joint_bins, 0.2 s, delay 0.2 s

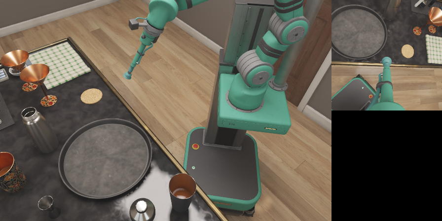R joints 72 -23 32 98 -13 52 125, 223 -488 220, 15 -45 -88, -53 -79 31, 40. Torso joints 538. Camera 930 -230 857, -66 -10 -75, -16 99 0

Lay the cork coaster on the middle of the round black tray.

136 151 129 110 128 123 115 255 128
